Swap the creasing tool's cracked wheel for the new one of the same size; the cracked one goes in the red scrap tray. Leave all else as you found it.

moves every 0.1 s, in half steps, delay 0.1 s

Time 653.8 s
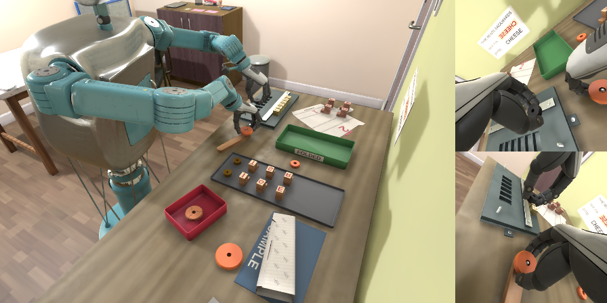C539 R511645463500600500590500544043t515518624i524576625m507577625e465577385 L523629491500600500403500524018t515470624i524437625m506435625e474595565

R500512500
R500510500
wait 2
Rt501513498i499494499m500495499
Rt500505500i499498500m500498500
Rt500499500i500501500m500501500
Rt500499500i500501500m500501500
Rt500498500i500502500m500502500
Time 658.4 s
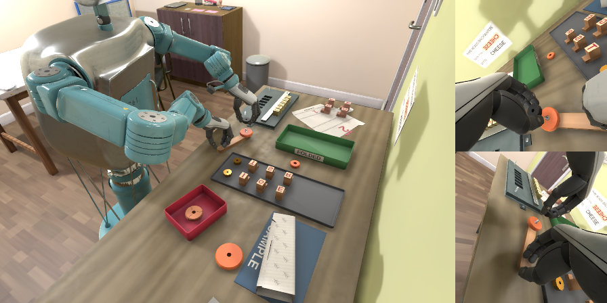C539 R486647443501600500590499544017t515530624i523562625m507562625e456579362 L511634463500600500403500525018t516470624i524437625m506436625e484605540

Ri501503501m500503501
hold
Ri501504502m500504502 Lt501481494
Ri501505502
Rm500504502 L502500501
Rm500505502 L502502501
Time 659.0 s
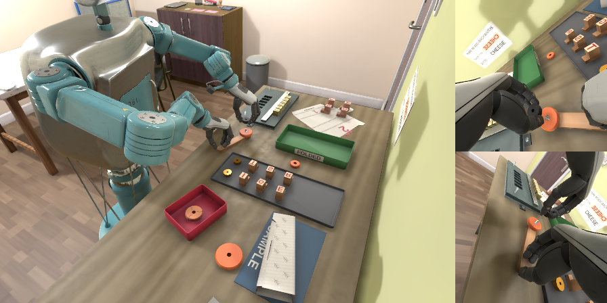C539 R486647443502600501590498544016t515530624i523561625m506562625e456579361 L511634463500600500403500525019t516470624i524437625m506436625e484605540

R497518497i501506502 L502514501
R497516497i502506502 L502530501
Ri502506502m500505502 L502532501
R496516499i502507502 L502526501
R496514499 L502514501
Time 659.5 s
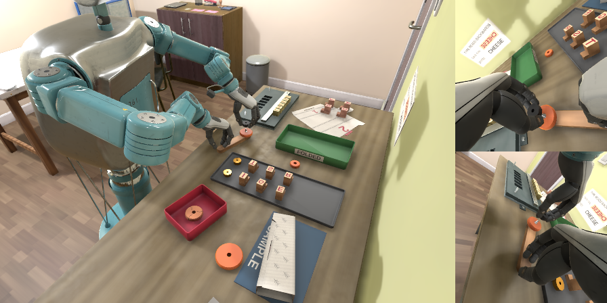C539 R486647443502600501590498544017t515530624i524562625m506563625e456579361 L511638463500600500403500525019t515470624i524437625m506436625e483607541

Rm500504502
hold
Ri501507502
hold
Ri501508501
Ri502508501 L501502498
L501504498
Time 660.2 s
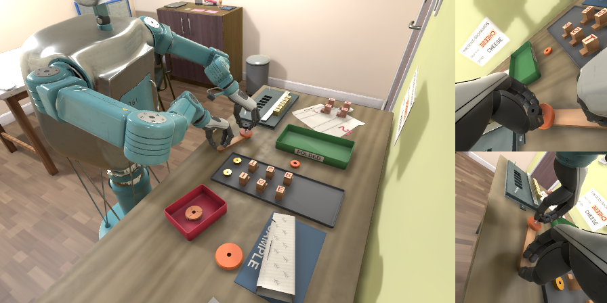C539 R486647443501600500590499544019t515530624i524563625m506564625e456579361 L511640463500600500403500525019t515470624i524437625m506436625e482607541

Rm501502502
L502504501
L502506501
L502506501
Ri500505502 L500506500
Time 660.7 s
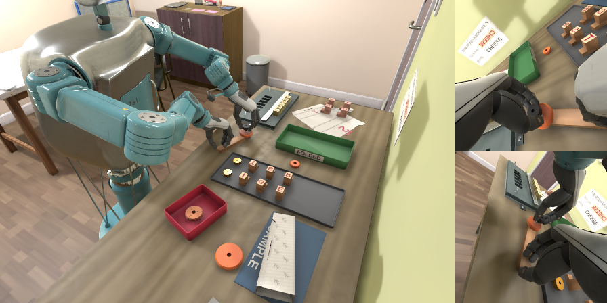C539 R486647443502600500590499544019t515530624i525565625m506564625e456579361 L511641463500600500403500525019t515470624i524437625m506436625e482608541

hold
Ri500504501 L502504501
Rm500502501 L502506499
hold
L500504500
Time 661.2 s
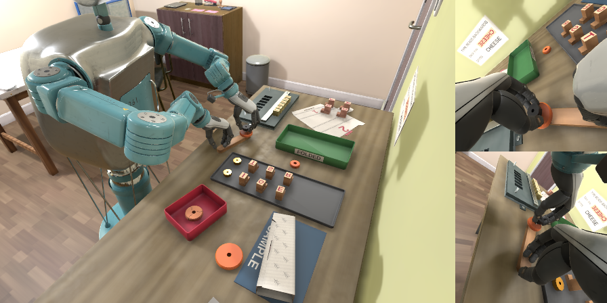C539 R486647443502600500590498544019t515530624i524564625m506564626e456579361 L511642463500600500403500525018t515470624i524437625m506435625e482608541

hold
Ri500504501
hold
Ri501503501
L501502498500502500500
L502502501500514500500
L502502501500530500500
L502502501500548500500
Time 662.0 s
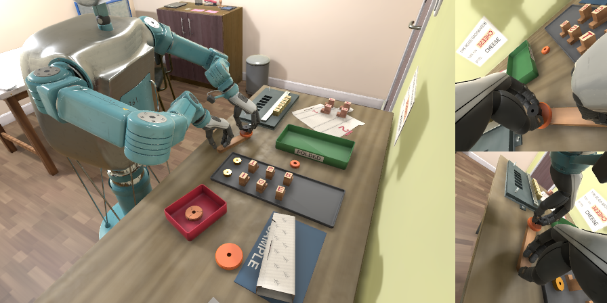C539 R486647443502600500590498544019t515530624i524564625m506563625e456579361 L511643463500600500404500528018t515470624i524437625m506435625e481608542

Ri500502501 L502502501500564500500
L502502501499584502500e495460551
L502504501499598502500
L502502501500602500500
L502502501500600500500e514464502
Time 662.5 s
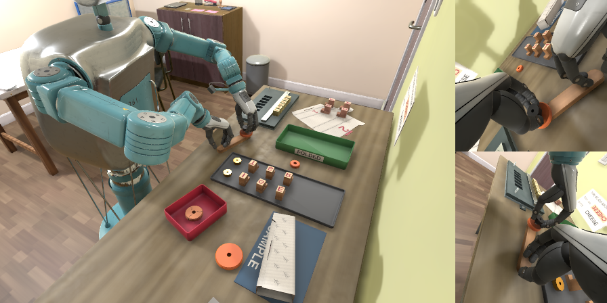C539 R486647443502600501590498544019t515530624i524564626m506563625e456579361 L511643463500600500440499580018t515470624i523437625m506436625e480600553

L502502499500600500500t501481494m500509497
L502502499500600500500
Rm500502501 L502502499500602500500
Ri501501501 L501502498499604502500
L501502498499608502500
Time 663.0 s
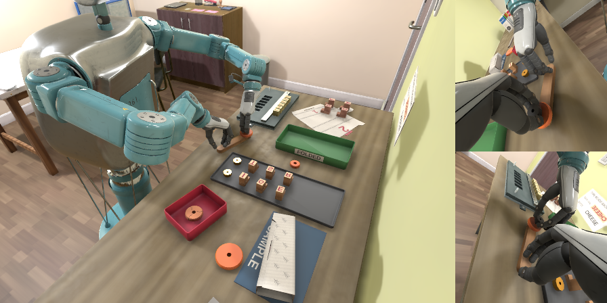C539 R486647443502600501590498544019t515530624i524564626m506563626e456579361 L511643463501600500525500597019t515470624i524437625m507436625e485595547

L499502498500610500500e534486402
Rm501502500 L499502498502610501500
Ri500502500 L498502499502610499500e526474393
L498502499502604499500t500490497i499504498m500505498
L498502499502590501500t500499500i500500501m500501500e510472419
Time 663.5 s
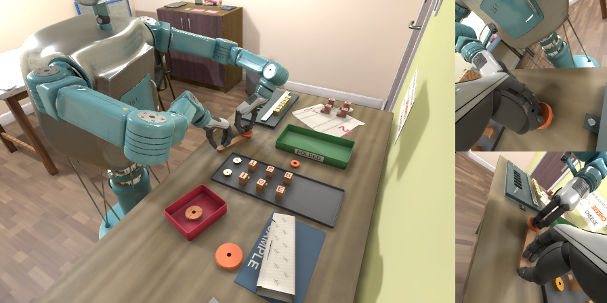C539 R486647443502600501590498544019t515530624i524563626m507564625e456579361 L511643463500600499594500535019t515470624i524437625m507436625e493592523

Lt500501500i500499500m500499500
L498500499504490499500t500501500i500498500m500498500e503490505
Rm500500501 L498502499502438499500t500501500i500498500m500497500
L500502500502406501500t500502500i500497500m500497500
R497516497m499500501 L499500502499390502500t500505500i500494500m500495500
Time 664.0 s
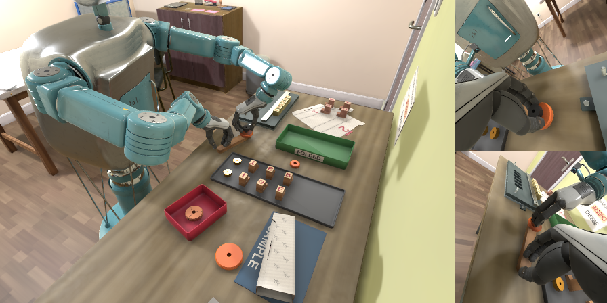C539 R486647443501600501590498544019t515530624i524564625m507565625e456579361 L511643462501600500599499517024t515473624i524435625m507434625e494588518

L501498502500384500500t500505500
Rm499500501 L501500502500384500500t500503500
R497516497 L500500500500384500500e465498600
L500500500498388499500
Ri501502501m500500501 L500500500498396499500m499500500
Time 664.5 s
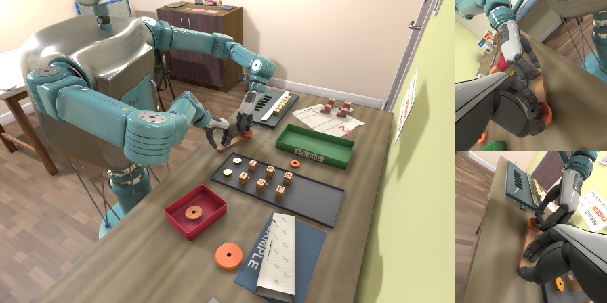C539 R486647443502600501590498544018t515530624i524563625m506564625e456579361 L511643463500600501537499593034t515478624i524429625m507429625e488592544

L498502499498402501500e469526541
L499500498498402501500e466562517
L501500498500398500500e472570496
L502500499500392500500
L502500499500388500500t500498500i500501500m500502500
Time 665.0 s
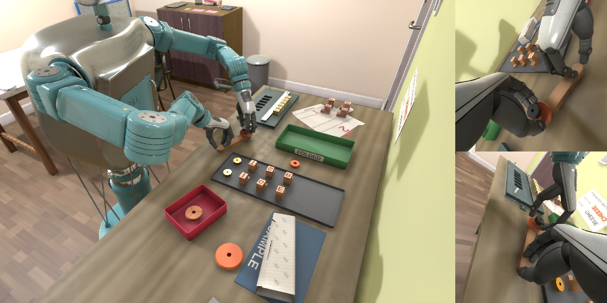C539 R486647443502600501590498544018t515530624i524563625m506563625e456579362 L511643463500600501450499586034t515478624i524429625m506429625e480600553

Ri501503501m501500500 L504498499501400498500t500494500i500505500m500505500
L502498499501418498500m500505500
L502500501501450498500t500495500i500505500m500505500
L500502500502480501500t500495500i500505500m500504500
L500502500502496501500t500496499i500502500m500502499
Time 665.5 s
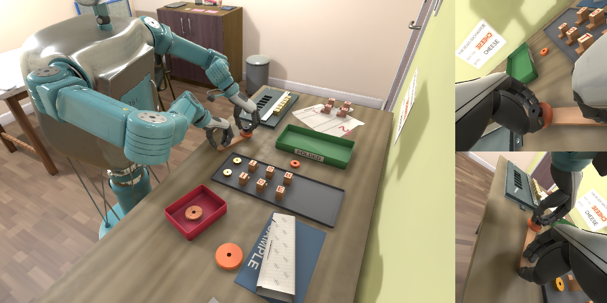C539 R486647443502600501590498544018t515530624i524563625m507563625e456579362 L511642463500600499404501526024t515473625i524434625m506434625e480610541

Lt501488497i499505499m500505498
Rm499501501 Lt502481494i499508497m500508496
L502502501t502481493i499509496m500509496
Ri500504501 L502502501500502500500t502480493i499511496m500510496
L502502501500522500500t502481494i498511497
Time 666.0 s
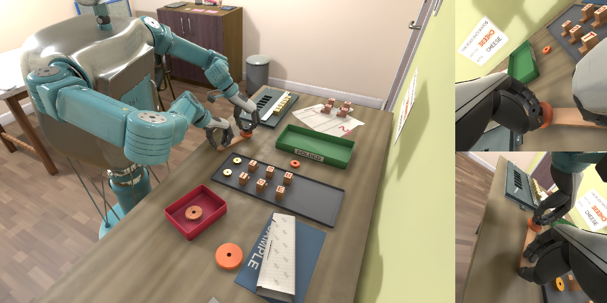C539 R486647443502600501590498544018t515530624i524563625m506563625e456579361 L511642463500600500403500525019t515470624i524435625m506436625e481610541

L502500501500550500500
L500502500502580501500
L500502500501600502500
Rm501501501 L500502500499610502500e503446545
L498502499498610501500e519430527
